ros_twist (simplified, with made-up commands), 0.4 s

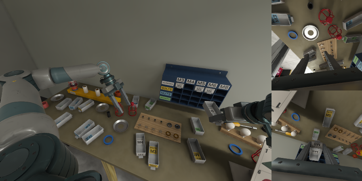R 638 -34 227, 47 31 -82, -55 84 0, 51. L 464 414 176, 7 -50 -86, 99 14 0, 68. Base. Head 38 34. Camera 124 57 629, 65 52 -56, 62 -78 0

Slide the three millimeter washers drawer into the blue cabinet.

right_twist: {linear: {x: 0.151, y: -0.029, z: 0.043}, angular: {x: 0.01, y: -0.03, z: -0.24}}
right_gripper: {position: 0.040}
left_twist: {linear: {x: -0.102, y: 0.250, z: -0.023}, angular: {x: -0.01, y: 0.00, z: 0.78}}
left_gripper: {position: 0.068}
cmd_vel: {linear: {x: 0.000, y: 0.000}, angular: {z: 0.000}}
head: {pan: 0.00, tilt: 0.00}
